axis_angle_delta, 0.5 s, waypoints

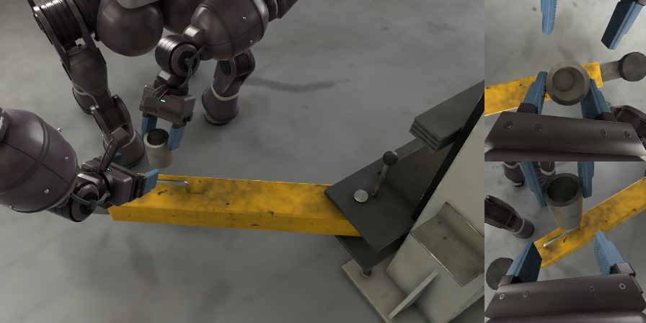R 496 -226 388, -41 71 -58, 87 50 0, 80. L 459 -146 401, 30 -49 -82, -85 -53 1, 51. Camera 1057 -326 1109, -51 33 -79, 54 84 0

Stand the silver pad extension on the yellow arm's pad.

right position: 0.0 0.1 0.0; rotation: 0.01 -0.64 0.77 0.3
left position: -1.0 -0.7 0.1; rotation: -0.23 -0.04 -0.97 2.2; gripper: 4.1
